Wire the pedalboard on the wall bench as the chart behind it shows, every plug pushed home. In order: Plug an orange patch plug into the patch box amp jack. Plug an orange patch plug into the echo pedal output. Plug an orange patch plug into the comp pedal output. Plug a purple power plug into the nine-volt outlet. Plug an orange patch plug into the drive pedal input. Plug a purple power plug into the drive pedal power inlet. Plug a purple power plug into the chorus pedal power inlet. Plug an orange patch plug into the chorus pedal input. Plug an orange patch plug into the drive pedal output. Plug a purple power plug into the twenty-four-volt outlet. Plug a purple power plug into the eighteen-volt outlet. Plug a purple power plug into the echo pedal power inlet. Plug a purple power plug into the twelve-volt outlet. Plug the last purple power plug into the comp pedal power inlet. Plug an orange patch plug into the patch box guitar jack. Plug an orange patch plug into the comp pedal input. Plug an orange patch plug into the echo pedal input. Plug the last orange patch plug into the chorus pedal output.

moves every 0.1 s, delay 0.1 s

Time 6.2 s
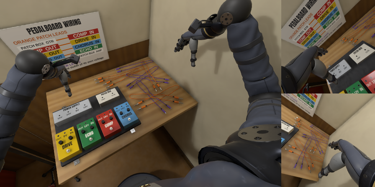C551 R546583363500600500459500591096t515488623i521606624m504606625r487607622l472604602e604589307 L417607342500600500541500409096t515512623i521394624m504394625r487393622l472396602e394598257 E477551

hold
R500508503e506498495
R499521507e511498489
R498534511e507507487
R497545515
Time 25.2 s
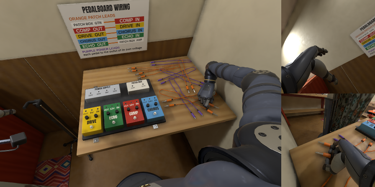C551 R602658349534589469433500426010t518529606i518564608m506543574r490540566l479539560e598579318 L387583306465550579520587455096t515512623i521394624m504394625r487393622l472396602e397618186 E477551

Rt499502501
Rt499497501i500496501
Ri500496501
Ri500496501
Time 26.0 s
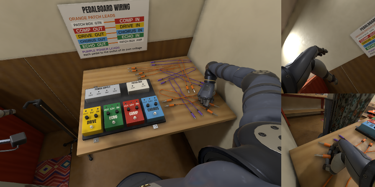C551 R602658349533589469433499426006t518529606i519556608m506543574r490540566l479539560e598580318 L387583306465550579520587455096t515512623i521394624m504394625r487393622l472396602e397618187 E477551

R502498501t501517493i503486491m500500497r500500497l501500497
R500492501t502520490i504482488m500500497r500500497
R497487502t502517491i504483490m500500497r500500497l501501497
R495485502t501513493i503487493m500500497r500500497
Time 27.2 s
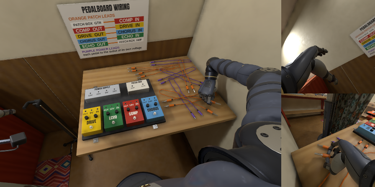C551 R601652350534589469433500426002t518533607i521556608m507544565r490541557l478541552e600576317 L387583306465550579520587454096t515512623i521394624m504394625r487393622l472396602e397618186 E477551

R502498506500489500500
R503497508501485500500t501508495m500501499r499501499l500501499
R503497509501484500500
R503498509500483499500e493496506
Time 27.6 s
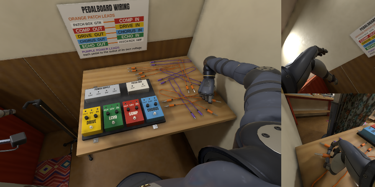C551 R602651353539589477448500415003t518533607i521556608m507545563r490542556l478542551e597576319 L387583306465550579520587454096t515512623i521394624m504394625r487393622l472396602e397618186 E477551

R504499509500483499500e494495505
R504500509500483500500
R503500509500483500500
R502500509500483500500
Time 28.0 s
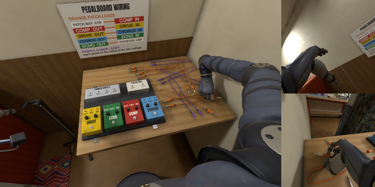C551 R604651358544589487471500404003t518533607i521556608m507545562r490542556l478542551e595575321 L387583306465550579520587454096t515512623i521394624m504394625r487393622l472396602e397618186 E477551

R501500510500483500500
R500500511500484500500
R500499512500484500500
R499500512500483500500
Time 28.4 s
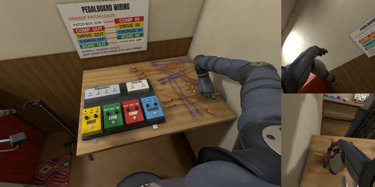C551 R604651363545589498496500400003t519533607i521556608m507545562r490542556l478542551e593574322 L387583306465550579520587454096t515512623i521394624m504394625r487393622l472396602e397618186 E477551

R499502512501483499500
R499505512501483499500
R499509509500488500500
R499512504500494500500
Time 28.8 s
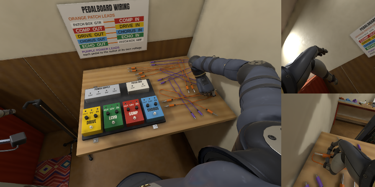C551 R604652368545589509519500402003t519533607i521556608m507545562r490542556l478542551e592574323 L387583306465550579520587454096t515512623i521394624m504394625r487393622l472396602e397618186 E477551

R500512501t502508495r500501500
R500510500
R500507500
R499504500
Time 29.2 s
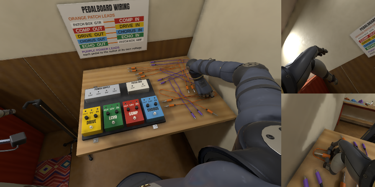C551 R603657369545589511524500403003t520533607i521556608m507545562r490543556l478542551e590577324 L387583306465550579520587454096t515512623i521394624m504394625r487393622l472396602e397618186 E477551

R500503499t499511494i500488493
Rt498513493i500486492
Rt498515492i501484490
R500502500t499517490i503482489
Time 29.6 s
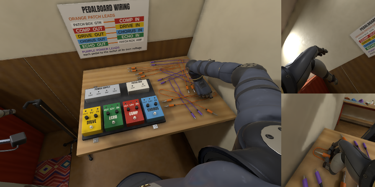C551 R604658369545589512524501403002t520533607i519556608m507545562r490543556l478542551e590577324 L387583306465550579520587454096t515512623i521394624m504394625r487393622l472396602e397618186 E477551

Rt500519489i503480487
Rt500521488i503479486
R500503500t500518489i503483488m500499502r500500501l501499501
R500504500499500501500t499509496i501494495m500499505r500498503l501498503
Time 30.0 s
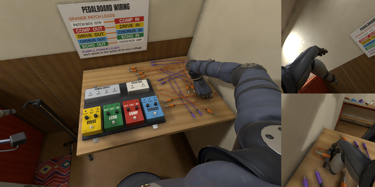C551 R604658369545589511524500403002t520533607i519555608m507545562r490543556l478542551e590577324 L387583306465550579520587454096t515512623i521394624m504394625r487393622l472396602e397618186 E477551

R500505499t498498500i499507499m500498510r500499505l501498507
Rt497494500i498511500m500500508r500498508l501498507
R500504499t497493500i498511500m500500506l500499505
Rt496492501i498510500m500500503r500499504
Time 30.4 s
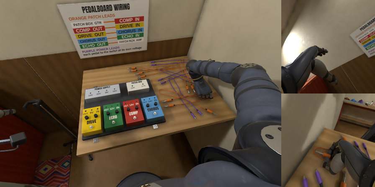C551 R604658369544589511524500403004t520532605i519560607m507543571r490541561l479540557e590577324 L387583306465550579520587454096t515512623i521394624m504394625r487393622l472396602e397618186 E477551

R500501500t496493502i498508501l500500502
R500498500t496493503r500500501
R497491500t497496501i499501500e503491501
R492484499t500504499i501493498m500500499r500500499l500500498
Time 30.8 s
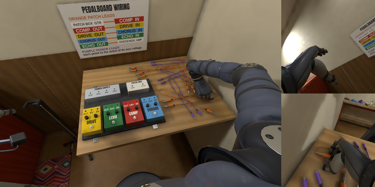C551 R604657369544589511524500403017t517525606i517571608m507543574r490540566l479539560e590575324 L387583306465550579520587454096t515512623i521394624m504394625r487393622l472396602e397618186 E477551

R486477497t502513496i502487496m500500497r500500497l501500497
R481472494t503518493i503484493
R484477495t500497501i499502501m500500502r500500502l500500501
R493490498i498508504m500500502r500500502l500500502
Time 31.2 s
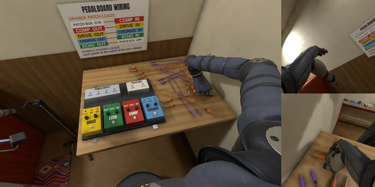C551 R598648368544589511524500403000t518536603i519559604m507543571r490540563l479539557e593571323 L387583306465550579520587454096t515512623i521394624m504394625r487393622l472396602e397618186 E477551

Ri498509505r500500502
Rm500500501r500500501
R500500500t500499501
R499498499 L500498499
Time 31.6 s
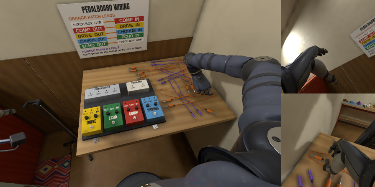C551 R596646367544589511524500403012t517527606i517566608m507543574r490540566l479539559e594570323 L387583306465550579520587454096t515512623i521394624m504394625r487393622l472396602e397618186 E477551

R499493500e500492500 L500493499e500493500
R500486500e499485500 L500486500e501486500
R500480500e500480500 L500480500e500480500
R501476500e501478499 L500476500e497478502
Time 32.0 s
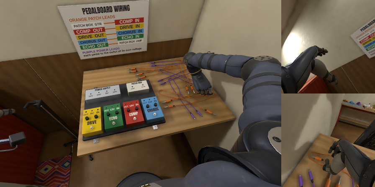C551 R596645367544589511524500403012t517527607i517566608m507543574r490540566l479539559e594570323 L387582306465550579520587454096t515512623i521394624m504394625r487393622l472396602e397618186 E477551

R500475500e502478499 L500475500e497478502
R500477500e501478499 L500477500e498478501
R500479500e500479500 L500479500e500479500
R500480500e500479500 L500480500e501480500
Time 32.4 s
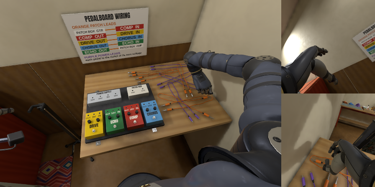C551 R596644367544589511524500403012t517527607i517566608m507543574r490540566l479539559e594568323 L387581306465550579520587454096t515512623i521394624m504394625r487393622l472396602e395616187 E477551

R500480500e500480500 L500480500e501480499
R500479500e500479500 L500479500e500479500
R500480500e500479500 L500480500e500479499
R500479500e500479500 L500479500e500479500
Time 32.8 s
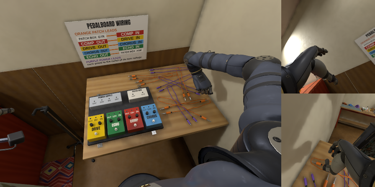C551 R596644367544589511524500403012t517527607i517566608m507543574r490540566l479539559e594569323 L387581306465550579520587454096t515512623i521394624m504394625r487393622l472396602e395617187 E477551

R500479500e500479500 L499479500e500479500
R500480500e500479500 L500479499e501480500
R500483500e499481500 L500483499e503481498
R500488500e498485501 L500488500e505485497
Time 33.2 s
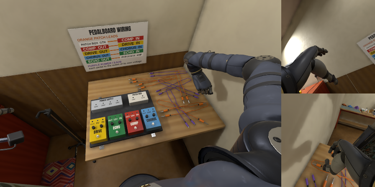C551 R596644367544589511524500403012t517527607i517566608m507543574r490540566l479539559e594568323 L387581306465550579520587454096t515512623i521394624m504394625r487393622l472396602e396616187 E477551

hold
hold
hold
hold
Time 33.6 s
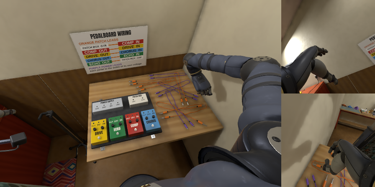C551 R596646367544589511524500403012t517527607i517566608m507543574r490540566l479539559e593570323 L387583306465550579520587454096t515512623i521394624m504394625r487393622l472396602e397618186 E477551

R500499499
hold
R498499500
R495500502501500500500
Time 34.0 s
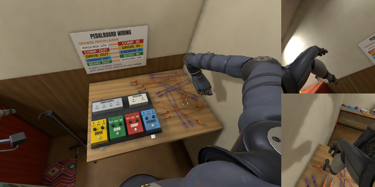C551 R596646367544589511524500403012t517527607i517566608m507543574r490540566l479539559e594570323 L387583306465550579520587454096t515512623i521394624m504394625r487393622l472396602e397618186 E477551

R490502503502500501500
R484503504504500501500
R479503505505501501500e495506501
R474503505506502502500e494509502
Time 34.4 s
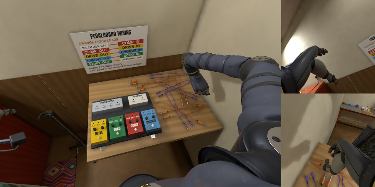C551 R592647368543589514524503403012t517527607i517566608m507543574r490540566l479539559e592570324 L387583306465550579520587454096t515512623i521394624m504394625r487393622l472396602e397618186 E477551

R469504505507502502500e492510503
R464504506508503503500e491511502
R460504506509504504500e490512502
R456504505510505505500e490513501
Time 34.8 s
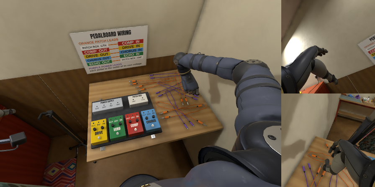C551 R576649371540589523519516403012t517527607i517566608m507543574r490540566l479539559e588576325 L387583306465550579520587454096t515512623i521394624m504394625r487393622l472396602e397618186 E477551

R453503503511506506500e489515501
R450502501511508507500e488517500
R448501500511510509500e487519500
R447499499511512510500e487521498
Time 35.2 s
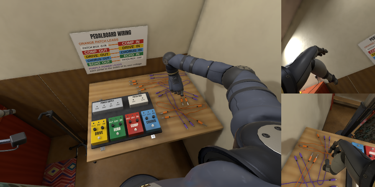C551 R557650373535588532509531405012t517527607i517566608m507543574r490540566l479539559e584582325 L387583306465550579520587454096t515512623i521394624m504394625r487393622l472396602e397618186 E477551

R448497498510515511500e486522497
R450495496509517512500e486523495
R452493495508519513500e487525492
R456491494506521515500e487526491
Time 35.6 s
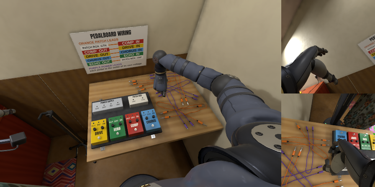C551 R532648372528588538478545413012t517527607i517566608m507543574r490540566l479539559e576594323 L387583306465550579520587454096t515512623i521394624m504394625r487393622l472396602e397618186 E477551

R461489494505524515500e487526489
R466487495503526515500e487526487
R472487496501528516500e488527485
R478488497499530516500e489527483
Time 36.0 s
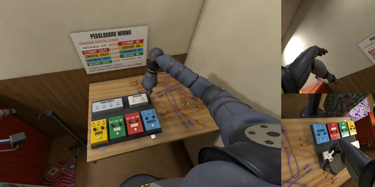C551 R516644369522591535443541429012t517527607i517566608m507543574r490540566l479539559e571603319 L387583306465550579520587454096t515512623i521394624m504394625r487393622l472396602e397618186 E477551

R485488498497532515500e489526481
R493489499495533515500e490525479
R500491500493534515500e491525477
R507494501492534515500e491524476
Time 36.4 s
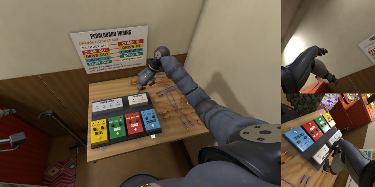C551 R509638368512597520406518470012t517527607i517566608m507543574r490540566l479539559e566617309 L387583306465550579520587454096t515512623i521394624m504394625r487393622l472396602e397618186 E477551

R513497501490534514500e492522475
R519499501489534513500e493520474
R523502500489533512500e493519474
R527505499488532511500e494517474
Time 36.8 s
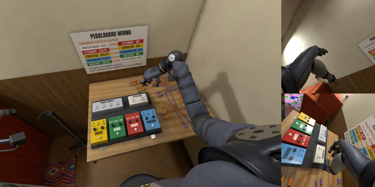C551 R515637368496600502402496521012t517527607i517566608m507543574r490540566l479539559e562626297 L387583306465550579520587454096t515512623i521394624m504394625r487393622l472396602e397618186 E477551

R530507497488531510500e494515475
R532509496488530509500e495513475
R532511495489528509500e496512476
R532511494490526508500e496510478
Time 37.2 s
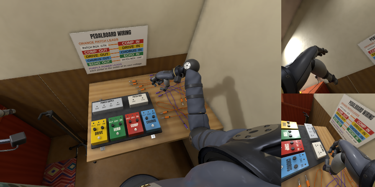C551 R526640366481598490420490559012t517527607i517566608m507543574r490540566l479539559e561631289 L387583306465550579520587454096t515512623i521394624m504394625r487393622l472396602e397618186 E477551

R531511492490524506500e496508480
R529511491491521505500e497507482
R526510491492519505500
R523509492493516504500
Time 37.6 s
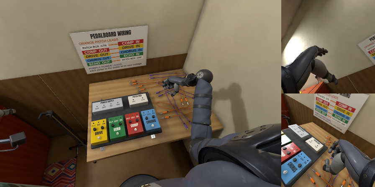C551 R539645363465593486448493585012t517527607i517566608m507543574r490540566l479539559e559635280 L387583306465550579520587454096t515512623i521394624m504394625r487393622l472396602e397618186 E477551

R519507493495513503500
R515506494496510502500
R510504496497506501500
R505502498498503501500
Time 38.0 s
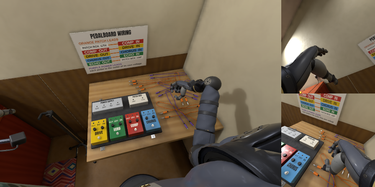C551 R547648360457590487468499595012t517527607i517566608m507543574r490540566l479539559e559636274 L387583306465550579520587454096t515512623i521394624m504394625r487393622l472396602e397618186 E477551

hold
R500500500
hold
hold
R500512500t500499500i500501500e504500493
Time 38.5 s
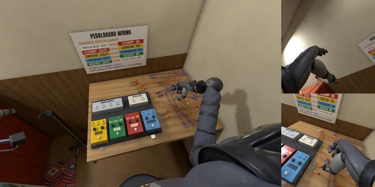C551 R549648359456589486470500596012t517527607i517566608m507543574r490540566l479539559e559636274 L387583306465550579520587454096t515512623i521394624m504394625r487393622l472396602e397618186 E477551

R500525500e511501486
R500536500e521500481
R501543500e525499481
R501547499501501499500e514500486
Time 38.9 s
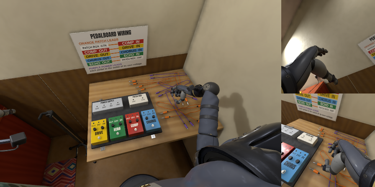C551 R548658359457589486470500595014t517527607i517567608m507543574r490540566l479539559e564636269 L387583306465550579520587454096t515512623i521394624m504394625r487393622l472396602e397618186 E477551

R501546500
R500537500
R499526500
R499514500
